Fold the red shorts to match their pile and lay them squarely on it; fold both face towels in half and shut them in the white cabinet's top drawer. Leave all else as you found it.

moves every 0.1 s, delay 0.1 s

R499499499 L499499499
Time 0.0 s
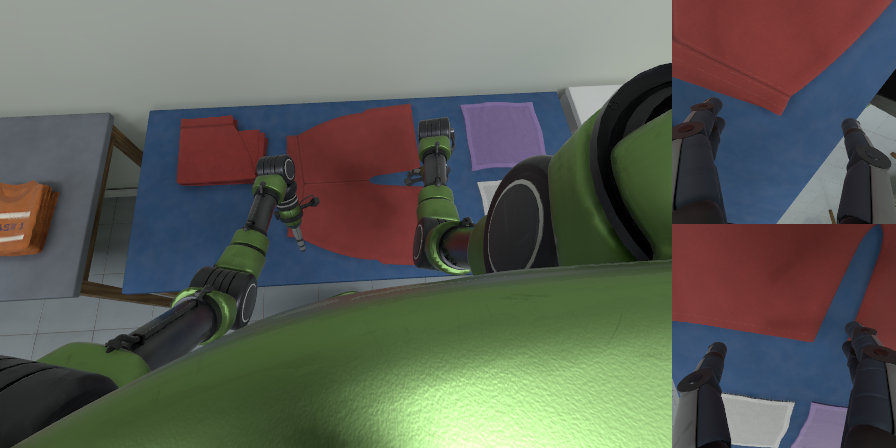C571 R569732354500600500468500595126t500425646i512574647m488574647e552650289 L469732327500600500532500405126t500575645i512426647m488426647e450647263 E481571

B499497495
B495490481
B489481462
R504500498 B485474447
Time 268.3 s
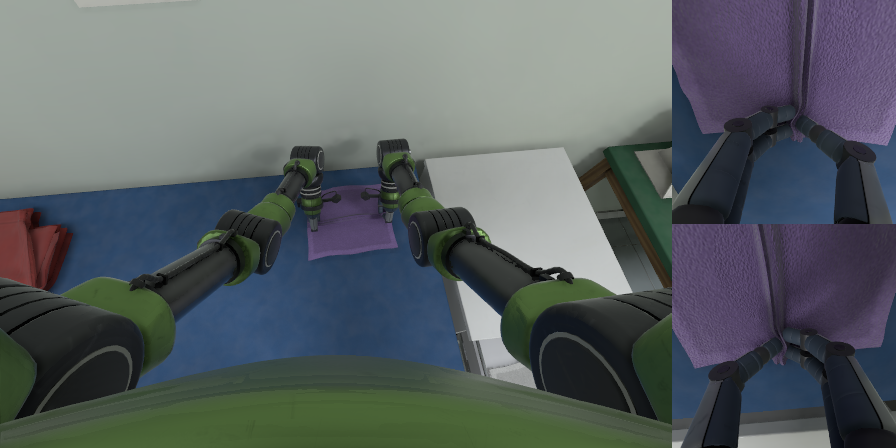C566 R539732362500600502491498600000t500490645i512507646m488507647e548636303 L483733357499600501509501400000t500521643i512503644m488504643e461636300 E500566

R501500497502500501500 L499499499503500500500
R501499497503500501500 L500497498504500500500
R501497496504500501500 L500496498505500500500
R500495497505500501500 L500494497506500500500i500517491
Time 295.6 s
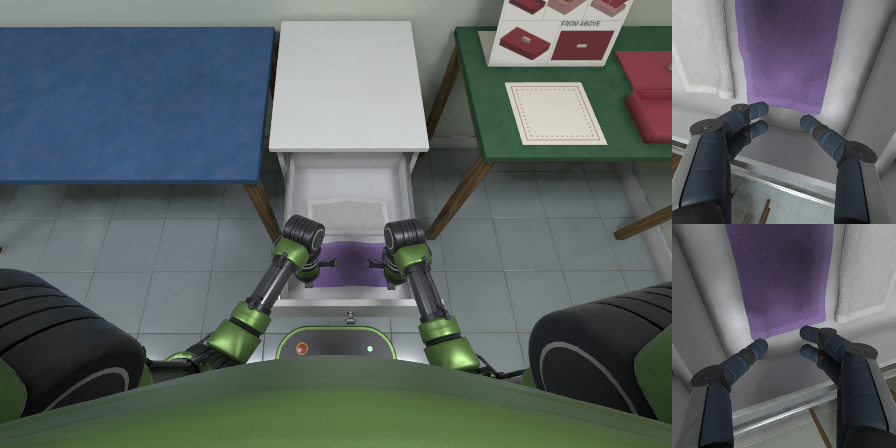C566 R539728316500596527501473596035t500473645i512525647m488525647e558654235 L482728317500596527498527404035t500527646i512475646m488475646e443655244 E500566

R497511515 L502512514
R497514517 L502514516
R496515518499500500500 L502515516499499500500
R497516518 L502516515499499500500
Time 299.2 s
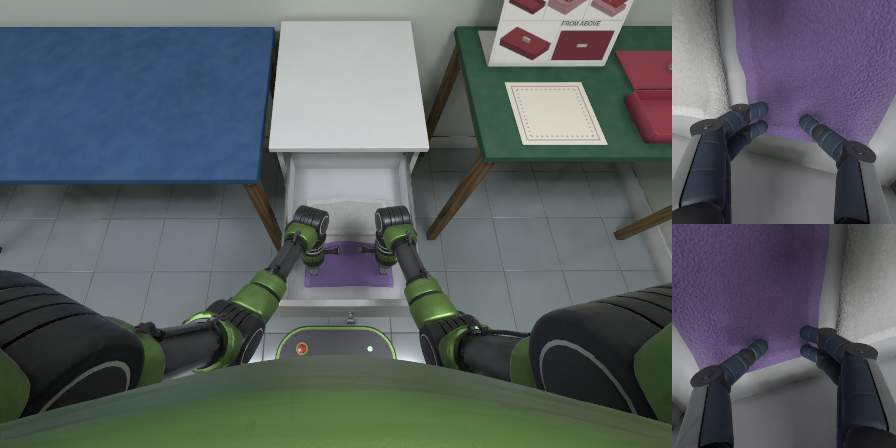C566 R536746330500597523501477597035t500473645i512525647m488525647e553654257 L484746330499597523499523403034t500526646i512475646m488475646e452653262 E500566

R500501500 Lt500501500
R500500500t500501500 L499500500
hold
hold
L500501499
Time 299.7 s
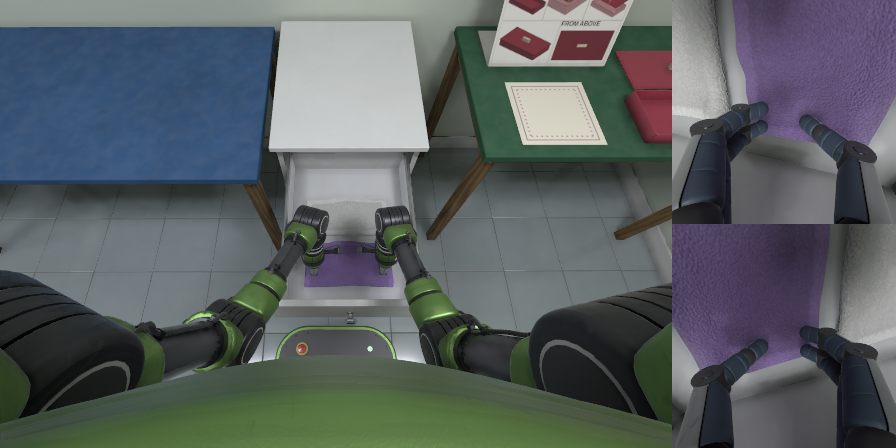C566 R536746330500597523501477597034t500474645i512525647m488525647e553654257 L484746330500597523499523403034t500526645i512475646m488475646e452653262 E500566

hold
hold
Rt500500501 L500500499
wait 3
R500500499t500499500
R500500498
R500500496 L500500498t500502501
R500500495t500499499 L500500496
R500500494 L500501495
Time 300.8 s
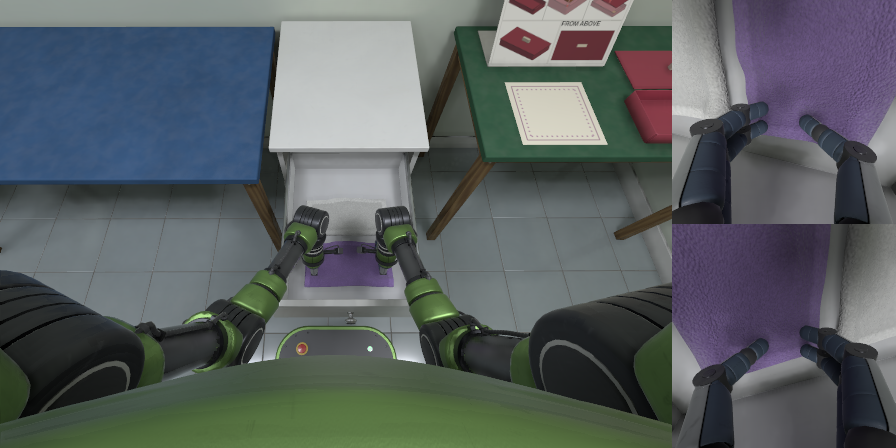C566 R536746330500597523501477597034t500474646i512525647m488525647e554654256 L484746329499597523499523403034t500526645i512475646m488475646e452653262 E500566

R500500493 L499501494
R499501492 L499501494
R499501492 L499501494
R500501492 L500501494t500503501
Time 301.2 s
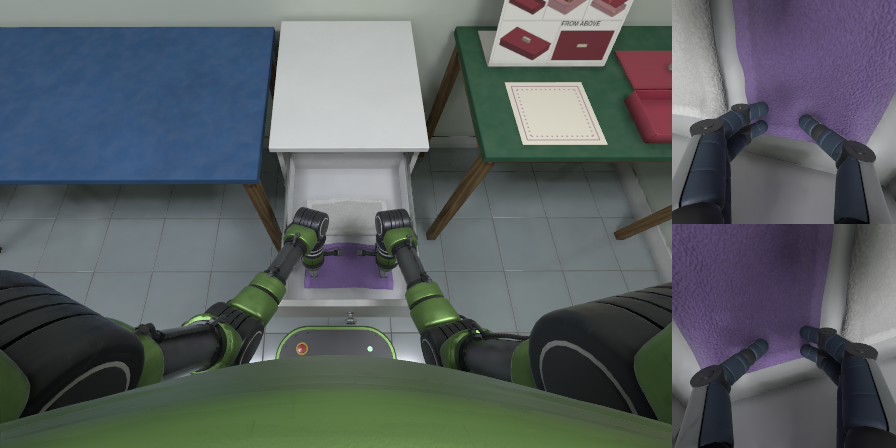C566 R536746328500597523501477597034t500474645i512525647m488525647e554654255 L484746328499597523499523403034t500525645i512475646m488475646e452653261 E500566

R500500493t500499501 L500501495
R500501494 L500501495
R500501495
L500501496t500504500
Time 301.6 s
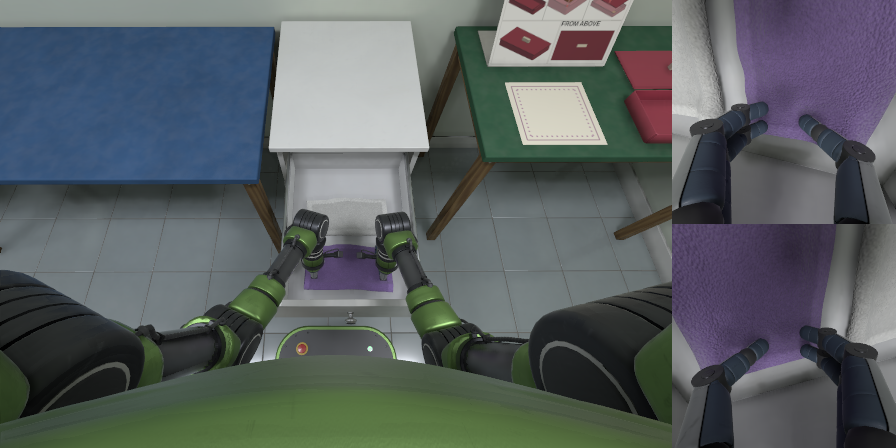C566 R536746326500597523501477597034t500475645i512525647m488525647e554654253 L484746327499597523499523403033t500525646i512475646m488475646e451654260 E500566

Rt500498501
hold
Rt500497501 Lt500504501
hold
Rt500496501
Lt500504501
R500499499 L500499499
R500495499501500500500 L499496499
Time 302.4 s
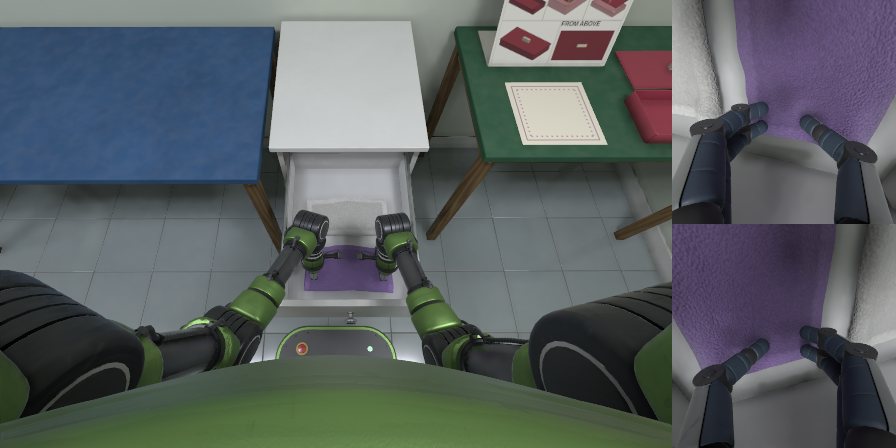C566 R536746326500597523501477597034t500475646i512525647m488525647e554655252 L484746327499597523499523403035t500526645i512475646m488475646e451654259 E500566

R500491498t500496500 L499492498501500499500
R500488498502500500500 L499488498502500499500
R500485499503500500500 L500485498503500500500t500501501
R500484499503500500500t500502500 L500482499504500500500t500498500
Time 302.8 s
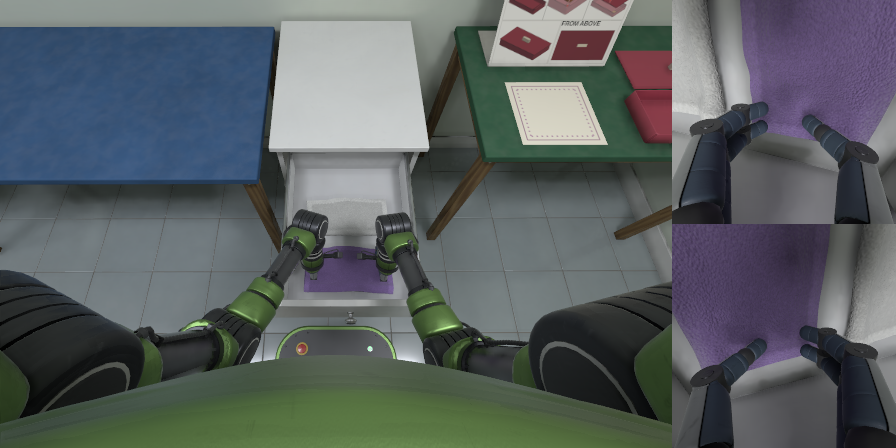C566 R536744325500597524501476597037t500471646i512525647m488525647e555655249 L484744326500597524499524403038t500530646i512475646m488475646e450654256 E500566

R500482498504500500500 L500481499504500500500t500497499
R500480498504500500500 L500480498504500500500t500497499
R500479497504500500500 L500478498504500500500
R499477497504500500500 L500477497504500500500
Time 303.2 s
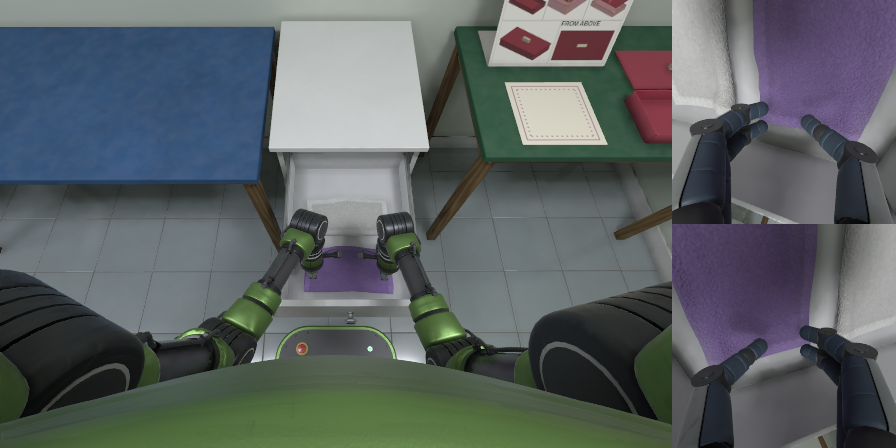C566 R536739325500596527501473596035t500473646i512525647m488525647e556655246 L484739326500596527499527404036t500527646i512475646m488475646e448654253 E500566

R499476497504500500500 L499476496504500500500
R500474496504500500500 L499475497504500500500
R500473496505500500500 L499474496505500500500
R500471495505500500500 L499472496505500500500
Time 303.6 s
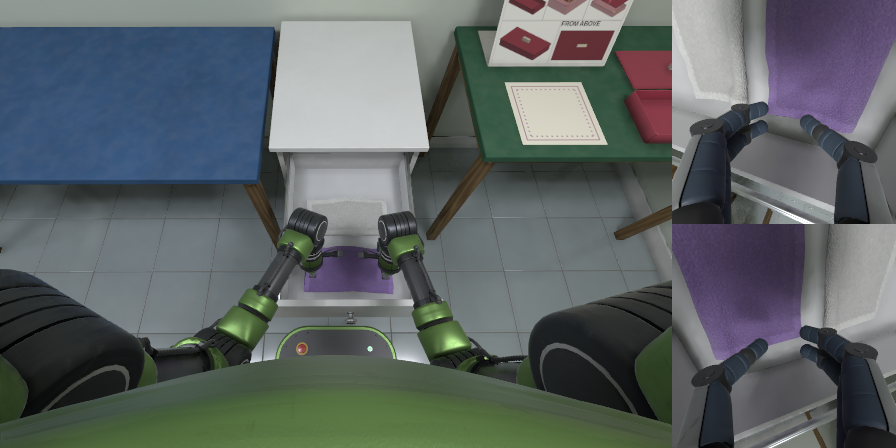C566 R536730324500595532501468595035t500473646i512525647m488525647e557654240 L483730325500595532499532405035t500527645i512475646m488475646e446655248 E500566

R500469493506500500500 L499471495506500500500
R500465491507500500500 L498470494507500500500
R500462487509500500500 L497468493508500500500
R501458483509500500500 L495467491509500500500
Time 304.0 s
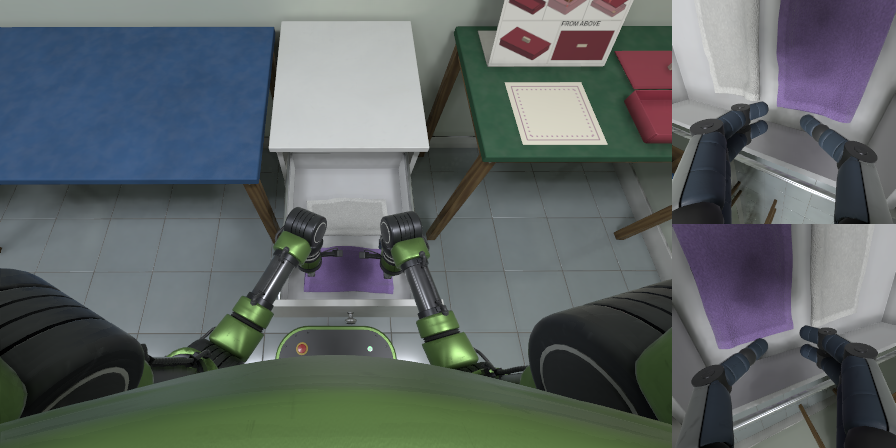C566 R536721323500593537501463593035t500473646i512525647m488525647e559654235 L483722324500593537499537407035t500527645i512475646m488475646e444655244 E500566

R501457479510500500500 L493465489509500500500
R502456476509500500500 L492465488510500500500
R502460473510500500500 L491466487510500500500
R502465471510500500500 L490467487510500500500
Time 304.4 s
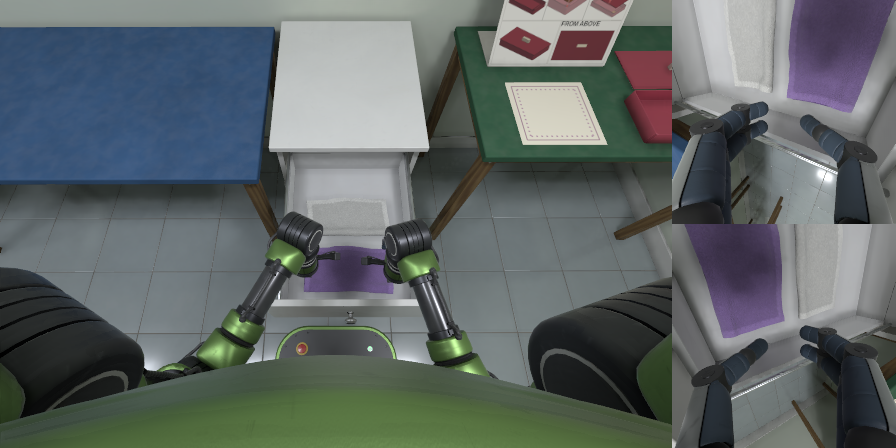C566 R536708317500588547501453588035t500473646i512525647m488525647e563652224 L481711322500589546499546411035t500527645i512475646m488475646e439654236 E500566

R502474469509500500500 L489469487510500500500
R502483468 L488472487510500500500
R502490465 L487476488509500500500
R502495460 L485479489507500500500
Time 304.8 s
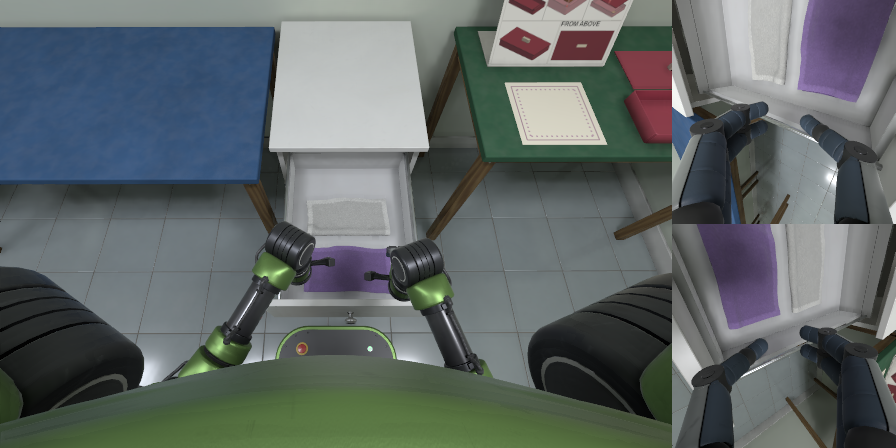C566 R537698307500583555501445583035t500473646i512525647m488525647e572645210 L478700318500582557499557418035t500527645i512475646m488475646e432651226 E500566

R501497456499500500500 L483481490505500500500
R501498453498500500500 L480483490504500500500
R501499453497500500500 L477484490504500500500
R502499454497500500500 L474485490
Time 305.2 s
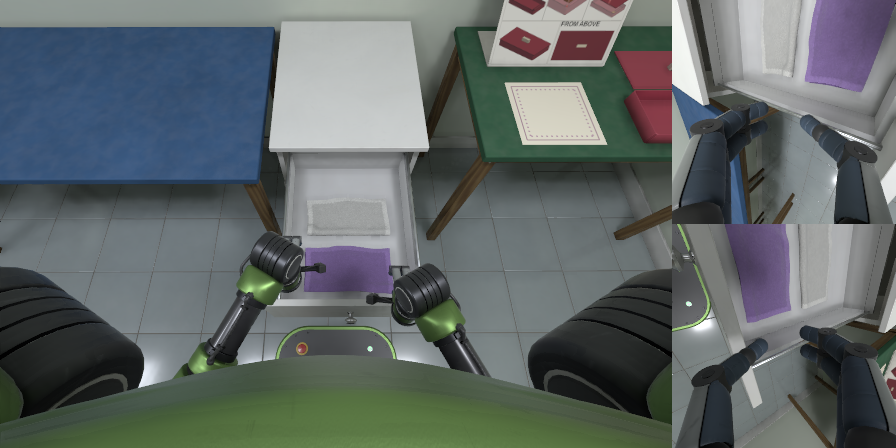C566 R538697293500584555501445584035t500473646i512525647m488525647e584638203 L472693314501579562499562421035t500527645i512475646m488475646e429649219 E500566

R502500459497500500500 L473486491503500500500
R501501466496500500500 L473488491503500500500
R500504472496500501500 L473489492503500501500
R500509477496500500500 L474491492503499501500
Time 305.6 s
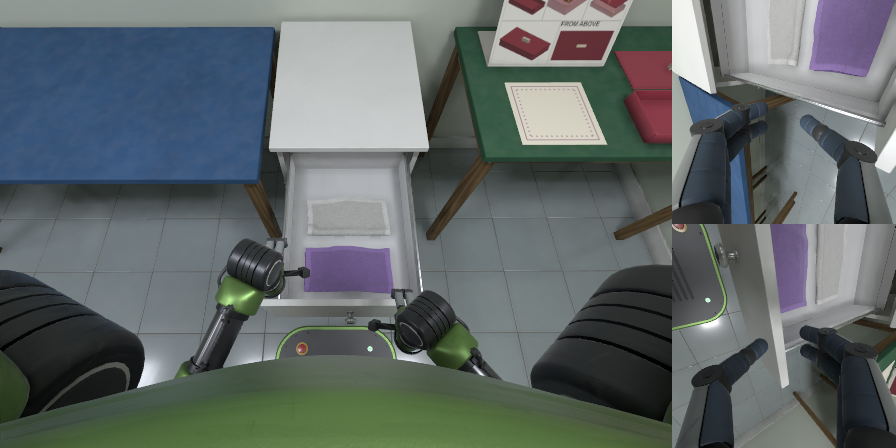C566 R538697281500585552501448585035t500473646i512525647m488525647e596633203 L464689312501577564499564423035t500527645i512475646m488475646e429646212 E500566

R500516480496500500500 L476492493503499501500
R500522483496500500500 L478494494503499500500
R500525485496500500500 L481496496503500500500
R500526488496500500500 L484497497
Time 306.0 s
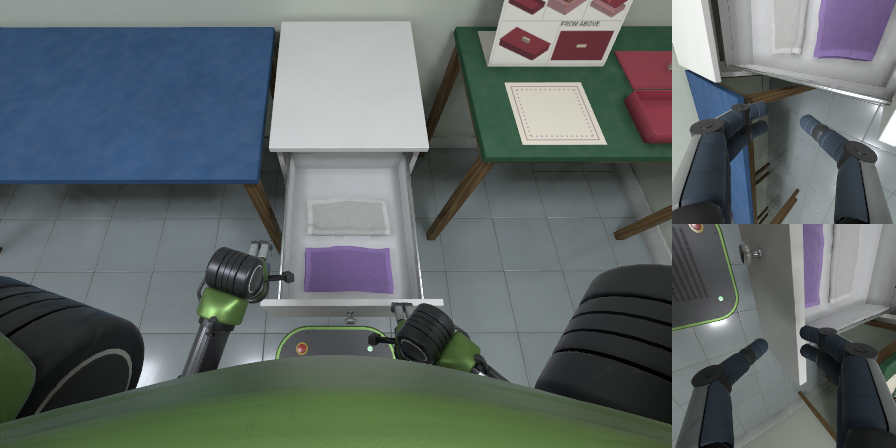C566 R538702273500588548501452588035t500473646i512525647m488525647e604631208 L456686309500574567499567426035t500527645i512475646m488475646e433642202 E500566

R500526491496500500500 L486498498502500500500
R500524495496500500500 L487498498
R499521497 L488498498
R499519499497500500500 L489499498
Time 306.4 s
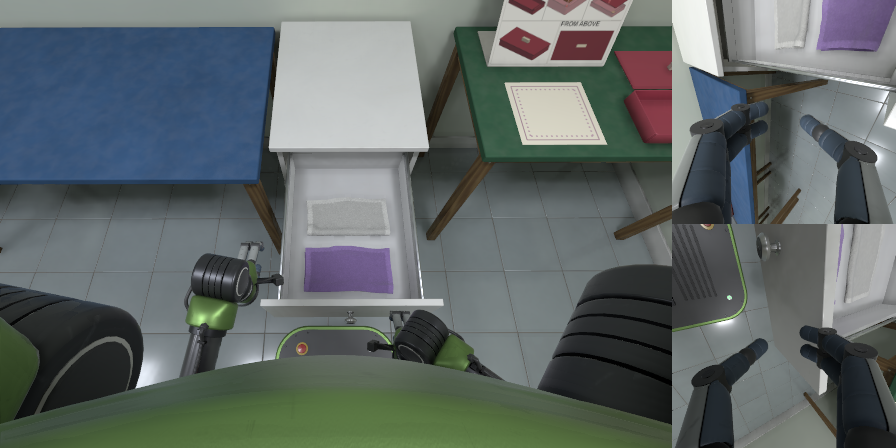C566 R538710270500590544501456590035t500473646i512525647m488525647e603632209 L451686309500573568499568427035t500527645i512475646m488475646e438641199 E500566

R499518499 L490499498
R499517500 L491499499
R499516500499500500500 L492499499
R500515500 L493499499501500500500
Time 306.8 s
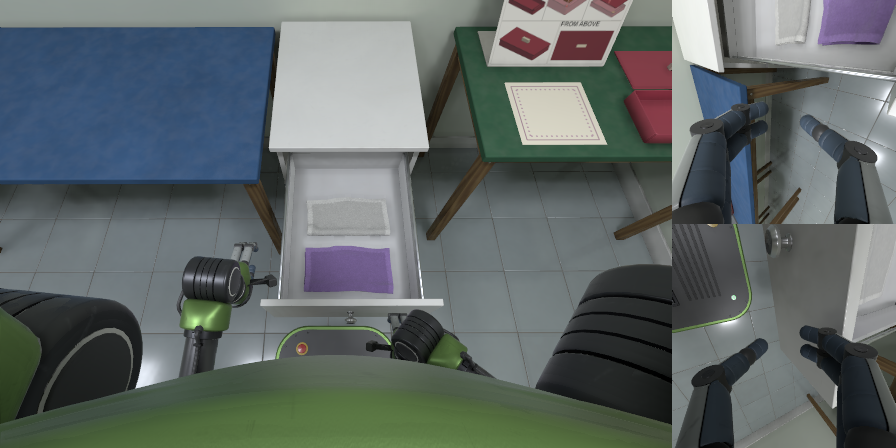C566 R538716270500590543501457590035t500473646i512525647m488525647e601634209 L448685308500573569499569427035t500527645i512475646m488475646e442640197 E500566

R499514500499500500500 L494500499
R499513500 L495500500
R499512500499500501500 L495500500
R499511500 L496500500
